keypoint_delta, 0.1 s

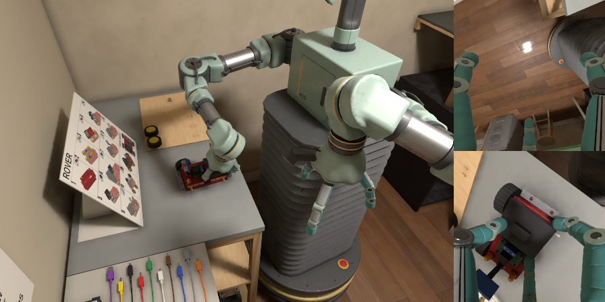R -52 766 774, -18 86 48, 30 51 -80, 73, tips 0 -43 147, 38 22 147, -40 23 146. L 194 512 416, 0 100 0, -41 0 91, 142, tips 0 82 147, 71 -41 147, -71 -41 147. Base. Camera 825, -2 67 74, 100 2 0

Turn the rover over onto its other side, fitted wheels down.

R500500500502503495498497504t500503500i499499500m504498500 L500500500500500500500500500 B500500500
